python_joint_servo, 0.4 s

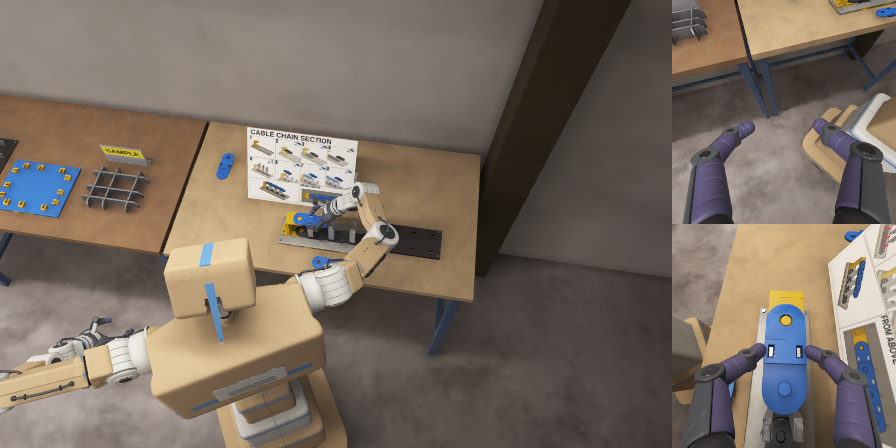R joints 39 49 -34 61 -68 5 111, 465 -357 120, 34 56 -76, 86 -51 1, 43, tips 0 -28 145, 0 31 146. L joints 4 104 -60 128 4 4 149, 279 363 190, 48 -50 -72, -72 -70 0, 68, tips 0 43 146, 0 -42 147. Torso joints 667. Base. Camera -540 -95 1895, 47 -17 -87, -36 -93 -1
right.servo_j([0.678, 0.859, -0.593, 1.068, -1.188, 0.087, 1.934])
right.gripper.move(0.043)
right.move_thumb(0.000, -0.028, 0.145)
right.move_index(0.000, 0.031, 0.146)
left.servo_j([0.062, 1.818, -1.050, 2.233, 0.078, 0.066, 2.606])
left.gripper.move(0.068)
left.move_thumb(0.000, 0.043, 0.146)
left.move_index(0.000, -0.042, 0.147)
torso.move(0.667)
base.move(0.000, 0.000, 0.000)

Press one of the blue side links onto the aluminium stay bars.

right.servo_j([0.674, 0.838, -0.613, 1.014, -1.161, 0.091, 1.898])
right.gripper.move(0.028)
right.move_thumb(0.000, 0.006, 0.130)
right.move_index(0.000, -0.018, 0.121)
left.servo_j([0.064, 1.815, -1.041, 2.235, 0.067, 0.061, 2.612])
left.gripper.move(0.069)
left.move_index(0.000, -0.043, 0.146)
